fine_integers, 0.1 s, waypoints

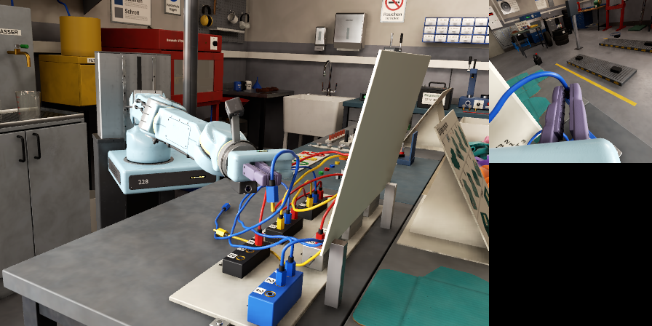R 981 -55 222, 100 -5 -1, -5 -100 0, 7. Camera 1506 -349 393, -87 43 -24, 43 90 4
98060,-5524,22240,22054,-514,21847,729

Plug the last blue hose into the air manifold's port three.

98050,-5553,20512,22053,-522,21849,0
